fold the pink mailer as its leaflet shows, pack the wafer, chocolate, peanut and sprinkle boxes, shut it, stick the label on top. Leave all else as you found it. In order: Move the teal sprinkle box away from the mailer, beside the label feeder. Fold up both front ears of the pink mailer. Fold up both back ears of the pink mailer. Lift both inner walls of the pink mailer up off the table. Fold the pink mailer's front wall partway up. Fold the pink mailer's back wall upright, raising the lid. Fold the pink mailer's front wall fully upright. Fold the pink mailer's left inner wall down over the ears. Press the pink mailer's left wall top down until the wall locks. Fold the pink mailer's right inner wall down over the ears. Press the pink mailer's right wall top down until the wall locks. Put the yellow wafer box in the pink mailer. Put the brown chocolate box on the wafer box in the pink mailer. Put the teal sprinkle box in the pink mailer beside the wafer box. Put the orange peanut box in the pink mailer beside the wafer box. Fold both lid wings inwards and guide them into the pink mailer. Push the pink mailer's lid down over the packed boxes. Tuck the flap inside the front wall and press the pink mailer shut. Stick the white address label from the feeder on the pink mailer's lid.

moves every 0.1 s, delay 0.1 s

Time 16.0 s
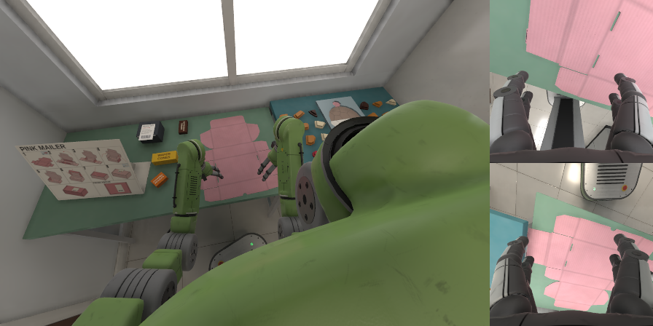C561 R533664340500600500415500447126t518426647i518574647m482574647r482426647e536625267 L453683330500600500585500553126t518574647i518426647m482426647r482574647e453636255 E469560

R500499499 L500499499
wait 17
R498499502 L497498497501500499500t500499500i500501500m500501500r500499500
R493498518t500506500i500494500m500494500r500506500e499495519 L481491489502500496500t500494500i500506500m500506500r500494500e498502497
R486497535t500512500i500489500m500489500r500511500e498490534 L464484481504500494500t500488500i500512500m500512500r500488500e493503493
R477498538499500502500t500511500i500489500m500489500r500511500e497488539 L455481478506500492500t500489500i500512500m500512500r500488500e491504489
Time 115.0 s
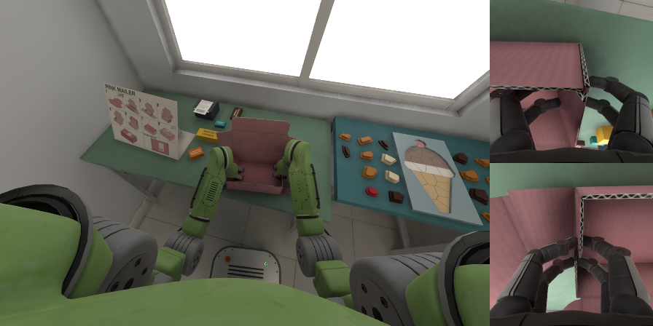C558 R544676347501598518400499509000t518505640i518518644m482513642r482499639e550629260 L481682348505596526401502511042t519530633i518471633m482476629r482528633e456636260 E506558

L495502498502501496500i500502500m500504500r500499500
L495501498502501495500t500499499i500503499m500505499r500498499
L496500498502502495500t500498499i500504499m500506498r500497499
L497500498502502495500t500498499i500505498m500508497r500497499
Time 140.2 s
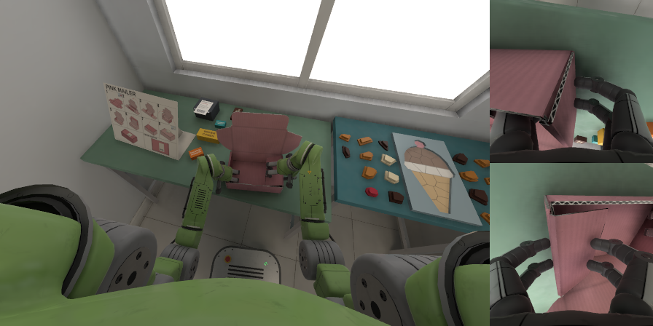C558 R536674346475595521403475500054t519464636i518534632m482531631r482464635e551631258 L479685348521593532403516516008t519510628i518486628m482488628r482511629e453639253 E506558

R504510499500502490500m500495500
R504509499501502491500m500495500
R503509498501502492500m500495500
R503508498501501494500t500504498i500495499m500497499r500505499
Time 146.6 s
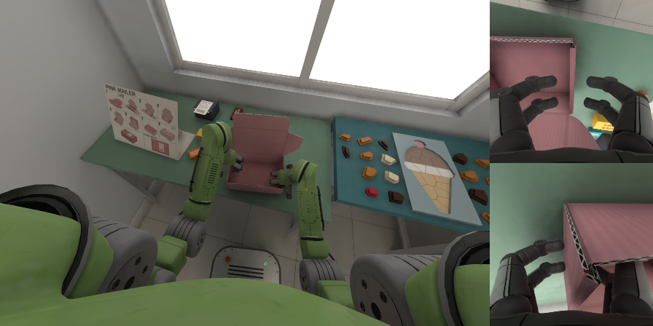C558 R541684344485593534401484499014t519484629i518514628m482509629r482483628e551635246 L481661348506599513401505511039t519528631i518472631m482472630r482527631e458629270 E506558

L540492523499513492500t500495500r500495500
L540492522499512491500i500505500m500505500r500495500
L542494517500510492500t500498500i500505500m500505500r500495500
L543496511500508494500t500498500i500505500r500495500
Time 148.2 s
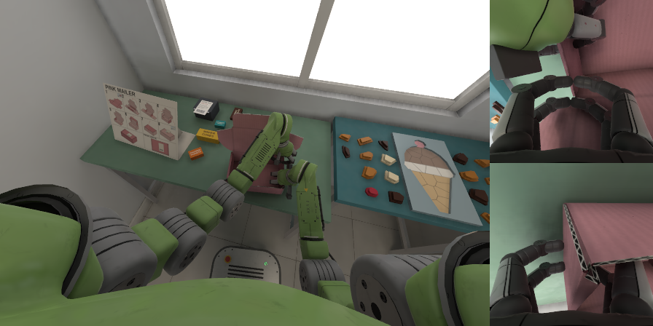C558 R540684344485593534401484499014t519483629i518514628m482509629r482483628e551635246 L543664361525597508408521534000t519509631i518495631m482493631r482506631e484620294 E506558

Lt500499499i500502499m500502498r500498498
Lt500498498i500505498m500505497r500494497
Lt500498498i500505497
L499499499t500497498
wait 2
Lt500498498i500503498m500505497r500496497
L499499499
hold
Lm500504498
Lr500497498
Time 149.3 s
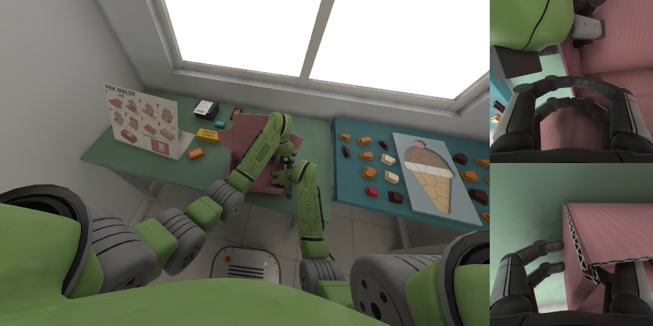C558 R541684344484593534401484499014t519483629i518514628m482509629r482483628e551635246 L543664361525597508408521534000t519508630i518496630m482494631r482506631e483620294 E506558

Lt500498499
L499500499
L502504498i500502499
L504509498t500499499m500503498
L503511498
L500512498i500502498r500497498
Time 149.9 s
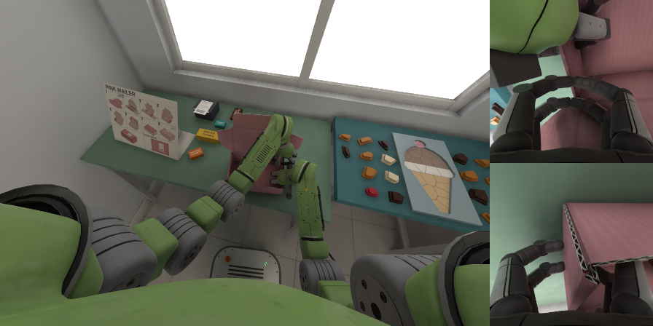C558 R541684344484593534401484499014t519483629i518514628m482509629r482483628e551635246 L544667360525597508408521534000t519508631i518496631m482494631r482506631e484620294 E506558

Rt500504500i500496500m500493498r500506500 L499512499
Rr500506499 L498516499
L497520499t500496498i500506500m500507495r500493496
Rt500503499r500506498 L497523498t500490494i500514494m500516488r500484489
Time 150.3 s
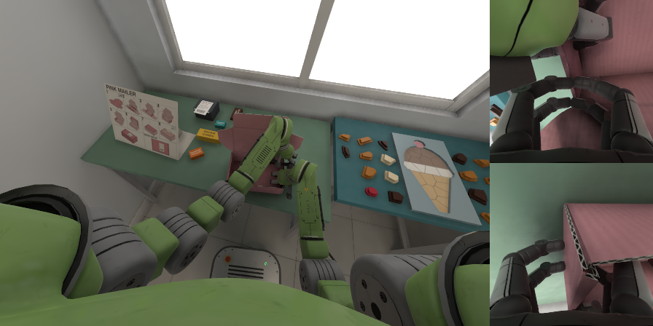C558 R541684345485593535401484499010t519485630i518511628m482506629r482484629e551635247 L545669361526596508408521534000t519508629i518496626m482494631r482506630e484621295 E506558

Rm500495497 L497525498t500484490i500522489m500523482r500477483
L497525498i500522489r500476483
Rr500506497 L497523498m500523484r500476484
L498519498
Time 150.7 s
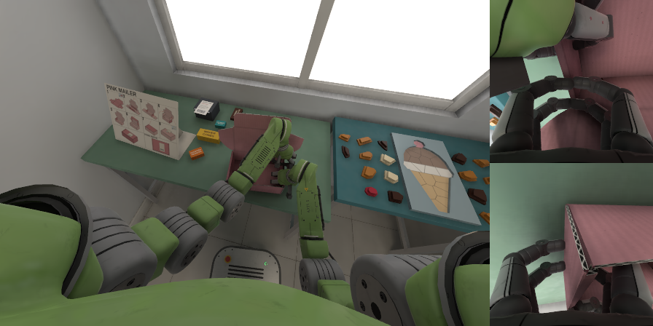C558 R541684345485593535401484499008t519486630i518510628m482506630r482484630e552635248 L545670362526596509408522534000t519507628i518496624m482495629r482505628e484621296 E506558

L498510498
L499501497
L499499498t500485491m500524482
Li500522486r500476482
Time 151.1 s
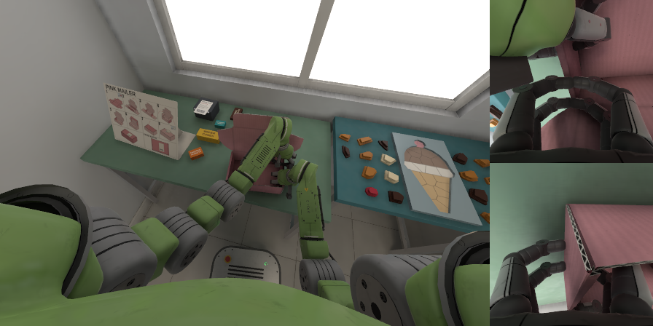C558 R541684344485593534401484500008t519486629i518510628m482507630r482484628e551635246 L544669361525597507408521534000t519507629i518497627m482495630r482505630e484621294 E506558

L499501498
Lt499484489
Rm500496498r500504499 L499500498t499485489i500521485r500477482
R499499500499501499500t500501500m500498499r500502500 L498489498t500493494i500511492m500514489r500486489
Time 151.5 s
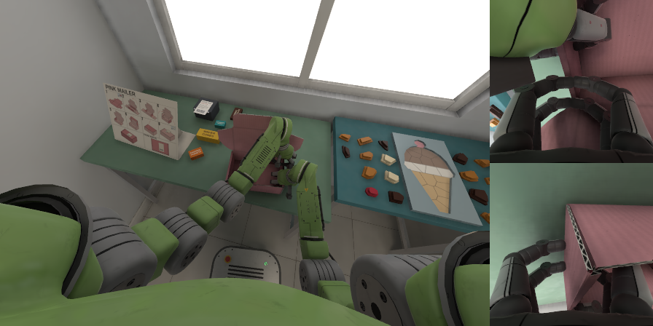C558 R541684344485593534401484499008t519486629i518510628m482507630r482484629e551635246 L544668361525596508408521534000t519507630i518497628m482495630r482505630e484621294 E506558

R500498499498502498500t500499500i500501500m500501500r500499500 L496478498t500508500i500491500m500493498r500507498
R500498499498502498500t500498500i500502500m500501500 L486477498500502502500t500521500i500476502m500478500r500523500
R500498499498502497500t500498500i500503500m500502500r500497500 L474484496500504504500t500521501i500475503m500477501r500524502
R500498499498502497500t500497500i500503500m500502500r500497500 L464490494500506505500i500480502
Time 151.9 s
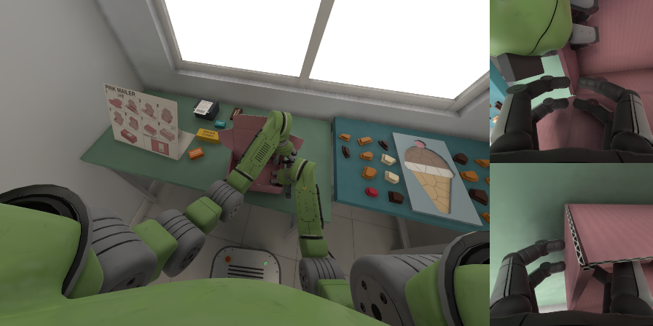C558 R541684344488594532401486502011t519485629i518511628m482508630r482483629e551634247 L540661360523597508409519536019t518520630i518485629m482484630r482516629e483620293 E506558

R500498498498502497500t500495500i500506501m500507500r500494500 L457495494500506505500t500505501
R500496499498502498500t500490501i500512502m500517500r500488501 L454497494500506506500i500497500
R499492499497502498500t500490501i500513502m500517500 L454497493500507506500t500499500r500501500
R500483500496501498500t500493501r500493501 L455497494500507506500
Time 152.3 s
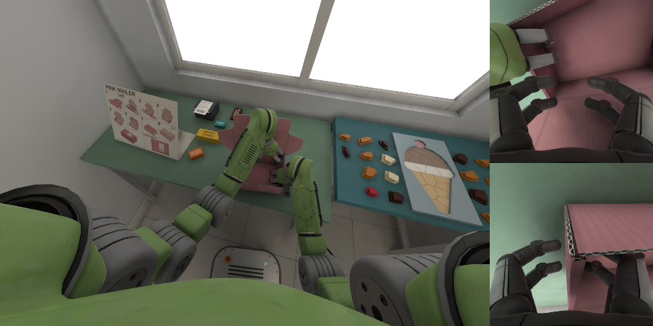C558 R541682344492595530401490506027t519477630i518520629m482519630r482475630e551634248 L522659357517598506411512544042t518529631i518472630m482471631r482529631e476622290 E506558

R500474500494500498500r500499501 L455497494500507507500m500501500r500499500
R499469501493500498500 L454497493500507507500
R499468501493501498500 L456497493500507506500
R500467500493501498500i500501501 L464497495500506505500
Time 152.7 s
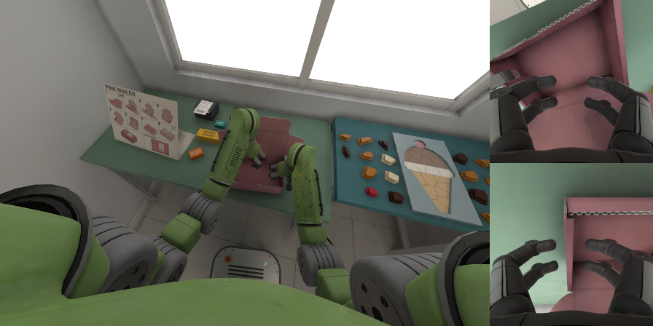C558 R541671344496598521400494507039t519472631i518527630m482527630r482472631e550630255 L502657354509599505415505553041t519528631i518472630m482472631r482528631e468622285 E506558

R500469500493500499500 L474498496500504505500
R500481500 L486499497
R500493500
hold
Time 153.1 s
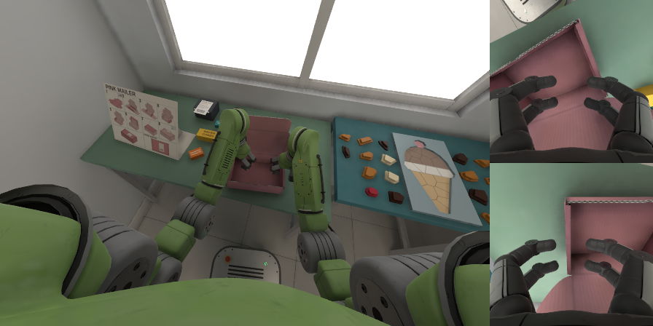C558 R542661344497599514400496508039t519472631i518528631m482528630r482472631e550624262 L493657352504600505418501557041t519528631i518472630m482472631r482528631e465621281 E506558

hold
hold
Lt500505506i500495506m500495506r500505506
Lt500517513i500481514m500481514r500519514
Lt500534516i500465516m500465516r500535516
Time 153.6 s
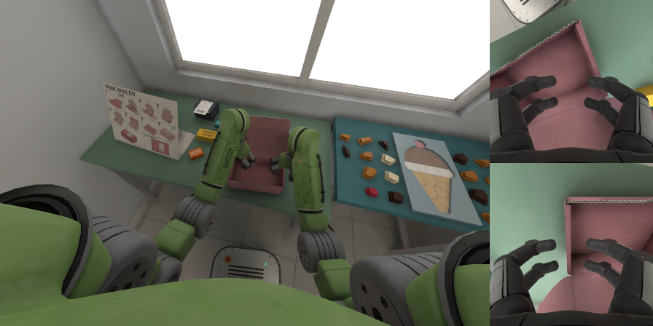C558 R541661344497599514400496508039t519472631i518528631m482528630r482472631e549624262 L493657352504600505418500557043t519529632i518471632m482471632r482529632e465621281 E506558

Lt500535510i500462510m500461510r500539509
Lt500527503
Lt500514499i500487499m500487499r500513499
hold
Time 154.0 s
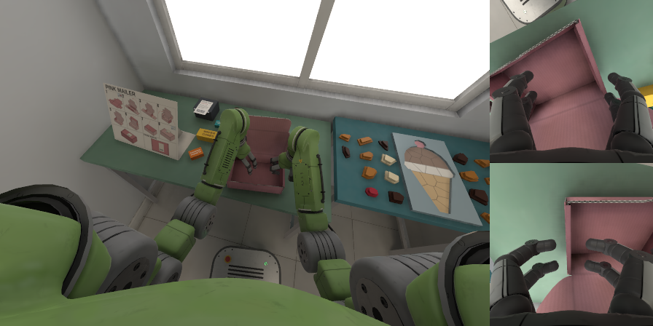C558 R542661344497599514400496508039t519472631i518528631m482528630r482472631e549624262 L493657352504600505418500557122t519568648i518430647m482429647r482570647e465621282 E506558

hold
hold
Rt500495506i500506506m500506506r500495506
Rt500484513i500520514m500520515r500481514
Rt500468516i500536516m500536517r500465516
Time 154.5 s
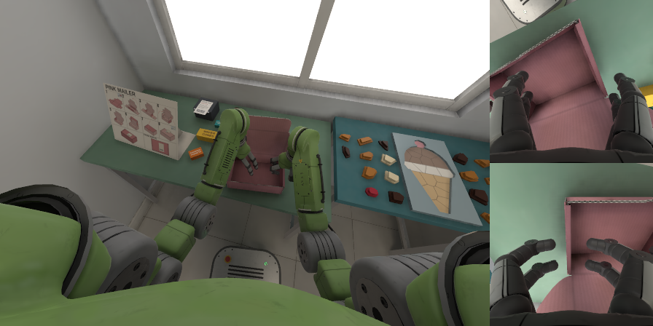C558 R542661344497599514400496508046t519469634i518531634m482531634r482469634e549624262 L493657352504600505418500557126t519574647i518426647m482426647r482574647e465621281 E506558

Rt500464510i500538509m500539509r500461509
Rt500472503m500526502
Rt500484499i500512499m500512499r500487499
hold
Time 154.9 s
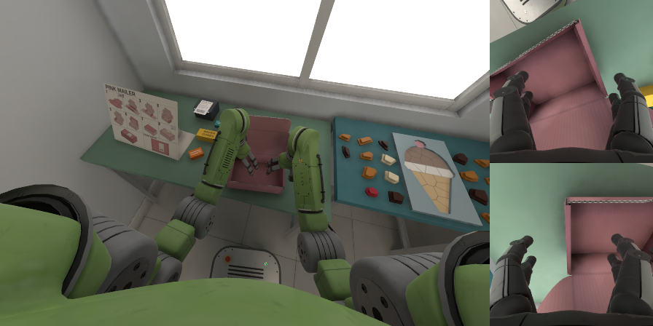C558 R542661344497599514400496508125t519430647i518571647m482572647r482428647e549624262 L493657352504600505418500557126t519574647i518426647m482426647r482574647e465621281 E506558

Ri500502500m500501500
R501499498500499499500t500505500i500496500m500497500r500504500 L496500499500501500500t500497500i500503500m500503500r500497500
R506498496499492499500t500511500i500490500m500491500r500510500 L479502500500508502500t500492500i500509500m500508500r500491500
R511496493499485498500t500512500i500488500m500488500r500512500 L461503500500515503500t500488500i500512500m500512500r500488500
R514495492499482498500t500510500i500489500m500489500r500512500 L452504499499518504500t500490500i500511500m500511500r500489500
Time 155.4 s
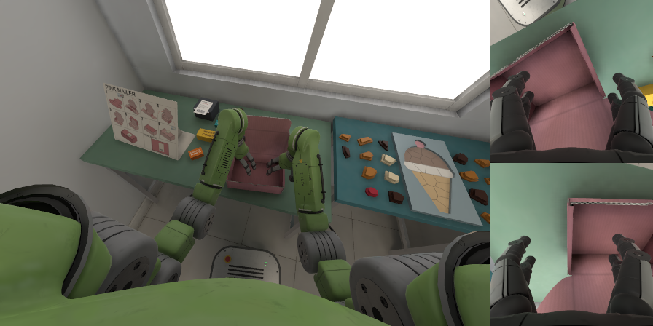C558 R543661343497599513400497503121t519432647i518569647m482570647r482431647e550623262 L489657352503600505421499561124t519570647i518430647m482430647r482570647e463621281 E506558

R514495492499482497500t500507500i500489500m500489500r500512500 L451504500499518504500t500492500i500511500m500511500r500489500
R514496492498482497500t500505500i500488500m500489500r500512500 L454504506500518504500t500494500i500511500m500511500r500489500
R514496492498481497500t500504500i500490500m500490500r500505500 L457503513500518505500t500495500i500510500m500510500r500490500
R514496492498481498500t500505500i500495500m500496500r500505500 L461502522499518505500t500494500i500504500m500504500r500496500
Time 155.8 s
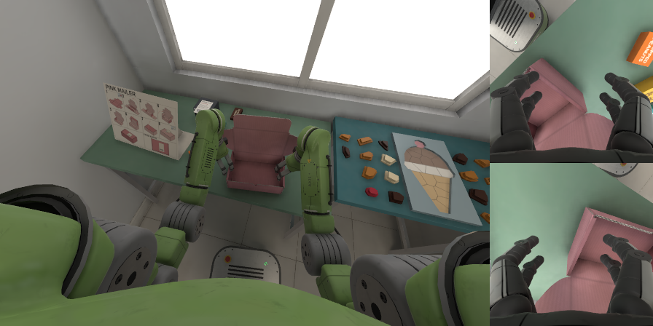C558 R549659341498599511403500476096t519443647i518555647m482555647r482446647e551621261 L468659353499600504441497581098t519558647i518444647m482444647r482556647e457620279 E506558

R515496492499482498500t500507500i500498500m500497500 L463502529499519505500t500493500i500503500m500503500r500497500
R515496492499482498500t500503500i500489500m500490500r500512500 L464502531499519504500t500501500i500506500m500506500r500494500
R514495492499481497500t500498500i500499500m500499500r500502500 L467502532499518504500t500491500i500522498m500522498r500478498
R514495492498481497500t500502500m500500499r500499500 L476501533500518504500t500499500i500500499m500500499r500500499
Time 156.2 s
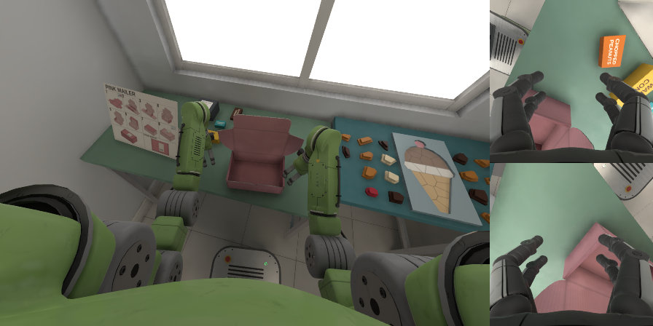C558 R556657337498600509414502449083t519449647i518548647m482549647r482452647e552618258 L451660364494600502466496594085t519552647i518451647m482450647r482550647e453616288 E506558

R514496492498482498500m500503500 L490500535500518504500t500498499i500494500m500495500r500505500
R514496492498482498500 L508499539499518505500
R515496491498481498500m500501500 L522498541499518505500i500495500r500505500
R515496492499481499500 L529498540499517504500r500502500
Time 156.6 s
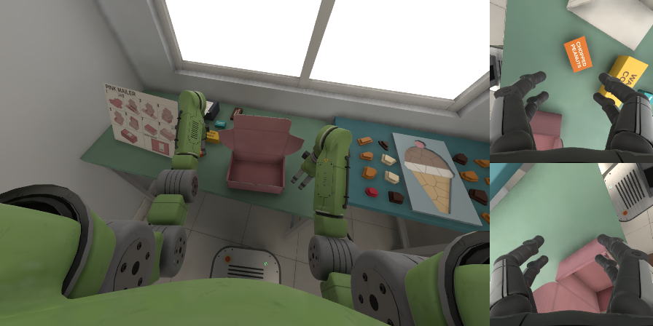C558 R562655334499600506432504427081t519451647i518548647m482549647r482451647e554614257 L445661380489599501493498600082t519550647i518452647m482452647r482547647e453609303 E506558

R515497492499482499500 L529498536499515503500
R515498492498482499500 L519498521500509501500
R515499492498481499500
R516501492499481499500
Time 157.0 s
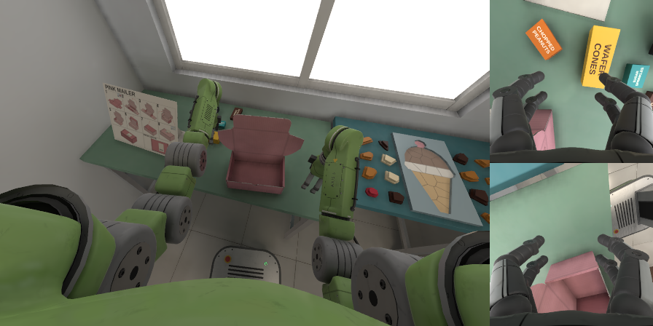C558 R568654331499600503455502411081t519451647i518548647m482549647r482451647e554611255 L454661394484599501514501599083t519550646i518451646m482451647r482549647e458600316 E506558

R516504493499482499500 L501498498501500500500
R517506494498482499500
R517506495498483499500
R510504497499489499500
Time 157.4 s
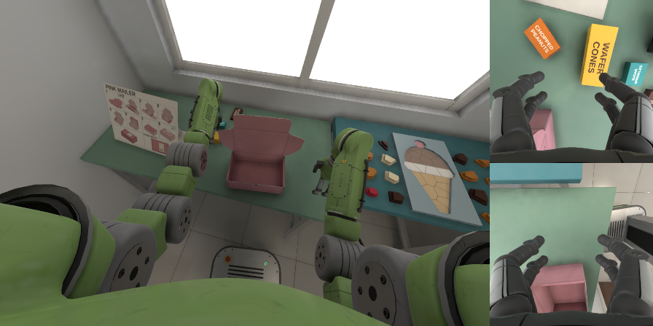C558 R576656329500600501482501402081t519451647i518548647m482549647r482451647e555609256 L455661395485599502515500599083t519550646i518451646m482451647r482549647e458600317 E506558

R503500498
hold
L499499498
hold
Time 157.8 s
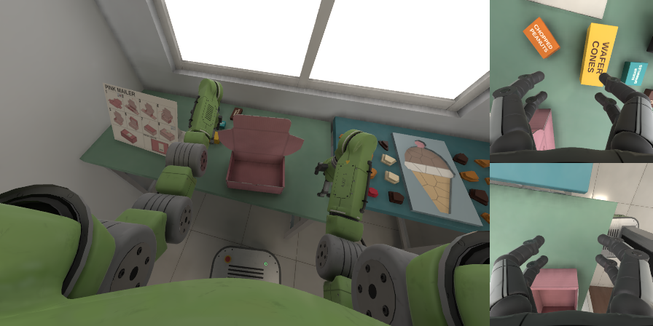C558 R579657328500600500492500400081t519451647i518548647m482549647r482451647e555608255 L455661395485599502514500599083t519550646i518451646m482451647r482549647e458600316 E506558

hold
B501504498
B505515491
B510530482
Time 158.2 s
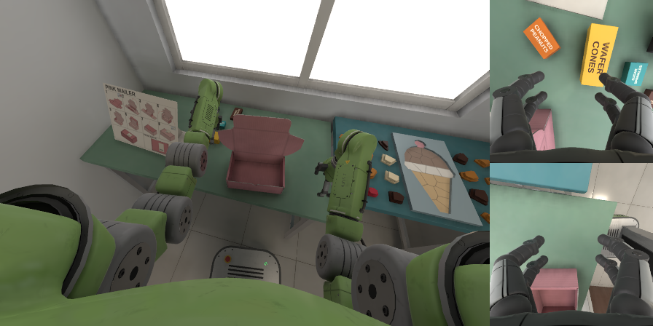C558 R579657328500600500492500400081t519451647i518548647m482549647r482451647e555608256 L455661395484599502514500599083t519550646i518451646m482451647r482549647e458600317 E506558

R495499501 B514542475
B515548472
B515546473
B512537478
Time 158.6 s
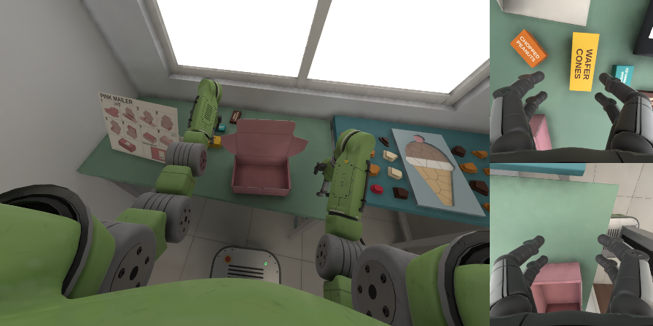C558 R578657328500600500492500400081t519451647i518548647m482549647r482451647e555609256 L454661395485599502514500599083t519550646i518451646m482451647r482549647e457600317 E506558

B507521487
hold
hold
hold
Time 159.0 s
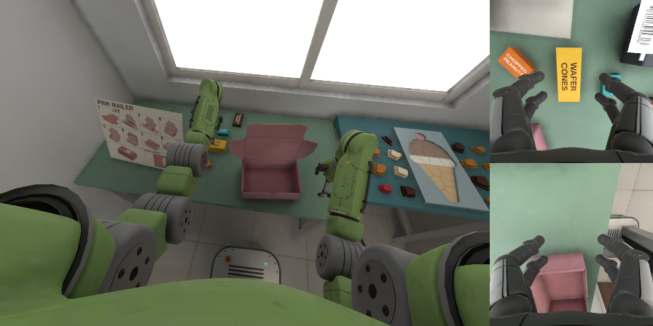C558 R581657327501600499492500400081t519451647i518548647m482549647r482451647e559608254 L457661394485599502514501599083t519550646i518451646m482451647r482549647e462600315 E506558

hold
hold
hold
hold
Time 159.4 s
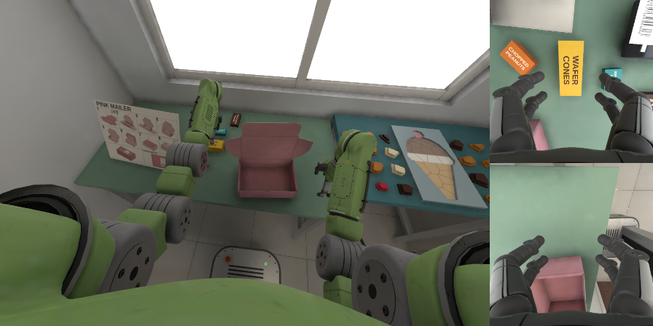C558 R578657328500600500492500400081t519451647i518548647m482549647r482451647e554609256 L455660395484599502514500599083t519550646i518451646m482451647r482549647e457600317 E506558

hold
hold
hold
hold
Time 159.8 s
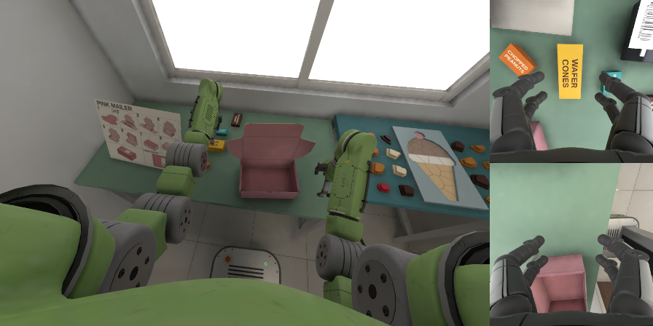C558 R579657328501600500492500400081t519451647i518548647m482549647r482451647e556608255 L455661395485599502514500599083t519550646i518451646m482451647r482549647e458600316 E506558

hold
hold
hold
hold
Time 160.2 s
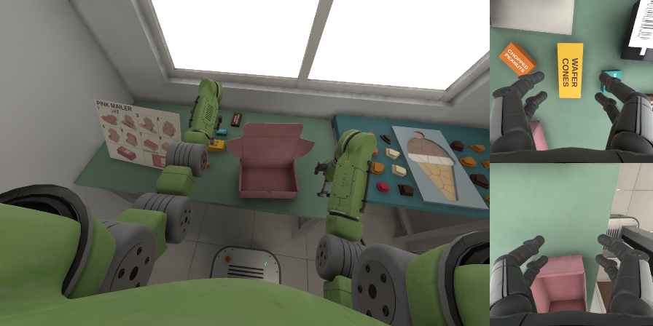C558 R579657328501600500492500400081t519451647i518548647m482549647r482451647e556609256 L455661395485599502514500599083t519550646i518451646m482451647r482549647e458600316 E506558

R499499499
hold
hold
hold
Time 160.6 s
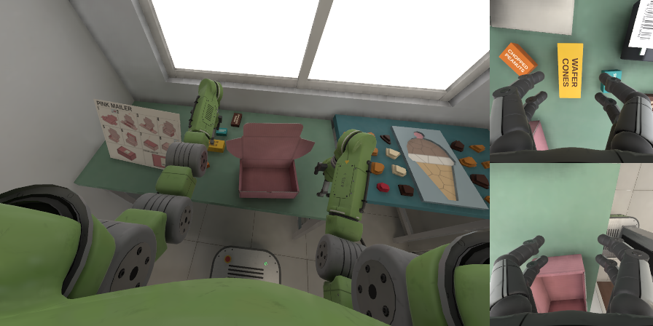C558 R578657328501600500492500400081t519451647i518548647m482549647r482451647e555608256 L455661395485599502514500599083t519550646i518451646m482451647r482549647e458600316 E506558

L496515498500499500500t500494500i500505500m500505500r500495500
L493530498
L493533498500499500500i500506500r500495500
L496528498501499500500i500505500m500505500r500495500
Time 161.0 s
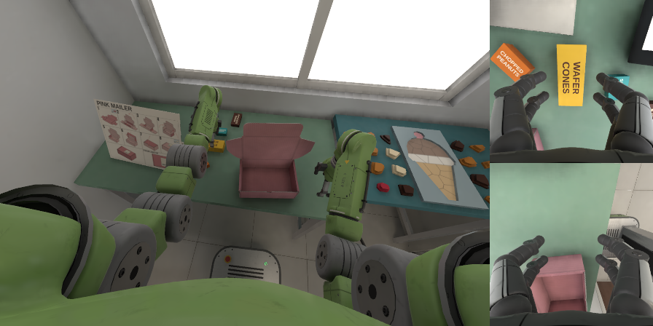C558 R578657328501600500492500400081t519451647i518548647m482549647r482451647e555609256 L453669395485599501513501599074t519545646i518455646m482455647r482545647e458602316 E506558

L498524498t500498500i500505500m500505500r500495500
L499520499t500496500i500505500m500505500r500495500
L500514499t500495500i500505500m500505500r500495500
L500509498t500495500i500505500m500505500r500495500
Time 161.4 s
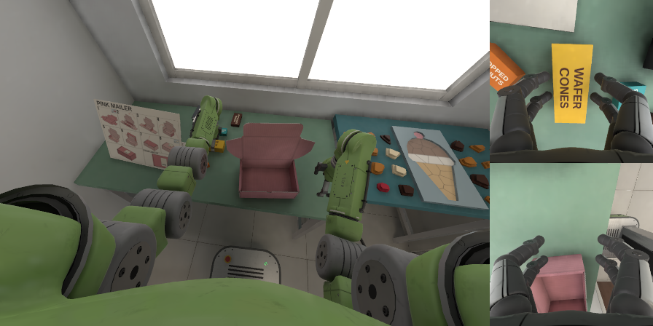C558 R578657328501600500492500400081t519451647i518548647m482549647r482451647e556608256 L452680394484599502513500599065t519542646i518460646m482460647r482540647e457605317 E506558

L500503499t500495500i500505500m500505500r500495500
Lt500495500i500505500m500505500r500495500
Lt500495500i500505500m500505500r500495500
Lt500495500i500505500m500505500r500495500
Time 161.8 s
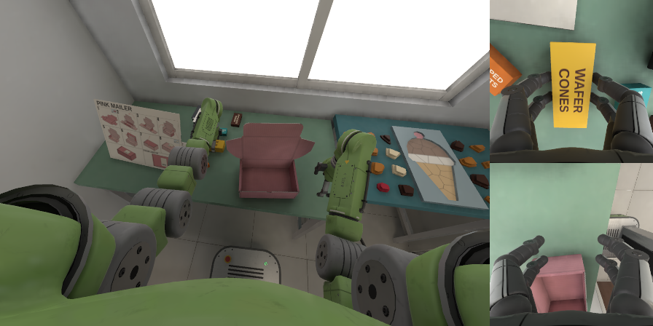C558 R578657328501600500492500400081t519451647i518548647m482549647r482451647e556608256 L453681394484599502513500599054t519535646i518465646m482465647r482535647e457606317 E506558

Lt500499500i500501500m500501500r500499500
Lt500497500i500506499m500507499r500494499
Lt500493499i500512498m500512498r500488498
Lt500491498i500515497m500515497r500485497
Lt500491498i500513497
Lm500513497
L500499498
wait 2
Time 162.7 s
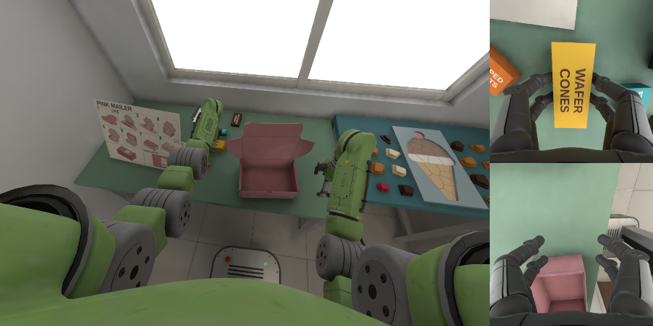C558 R578657328501600500492500400081t519451647i518548647m482549647r482451647e556608256 L453681394485599502513500599048t519533646i518468646m482468647r482533647e457606317 E506558

hold
L499482499
L499466498
L500461495500501500500
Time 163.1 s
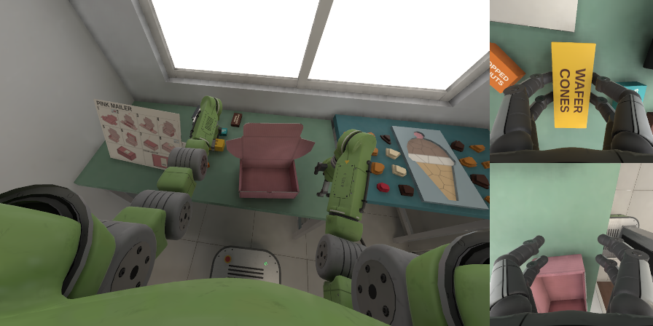C558 R578657328501600500492500400081t519451647i518548647m482549647r482451647e556608255 L452676394485599502513500599048t519533646i518468646m482468647r482533647e457606316 E506558

L501465489500503500500
L502472479499507500500
L502479469499511499500
L503486459499514499500
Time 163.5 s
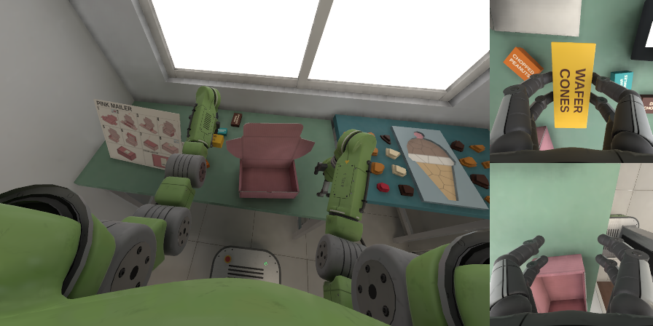C558 R578657328500600500492500400081t519451647i518548647m482549647r482451647e555608255 L453663388485599503520500598048t519533646i518468646m482468647r482533647e457606310 E506558

L503491452499517499500
L504494449498518499500
L504495449498518499500
L504495450498518499500
